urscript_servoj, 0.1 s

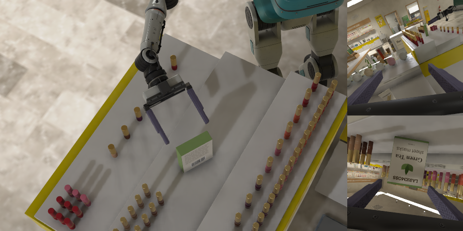R joints -37 87 48 73 -36 41 119, 574 -607 150, 95 25 -20, -26 97 -2, 128. L joints -2 55 65 124 -57 90 -31, 332 328 207, 62 -73 -27, -78 -57 -25, 128. Torso joints 332. Camera 1257 -697 1675, -44 4 -90, 23 97 -7
servoj([-0.6448, 1.5098, 0.8295, 1.2715, -0.6346, 0.7073, 2.0728]) # right
rq_move(1) # right
servoj([-0.0374, 0.9514, 1.1365, 2.1665, -0.9932, 1.5700, -0.5449]) # left
rq_move(0) # left
set_torso([0.332])

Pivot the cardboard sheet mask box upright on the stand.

servoj([-0.5950, 1.4110, 0.9703, 1.3176, -0.8540, 0.8438, 2.2195]) # right
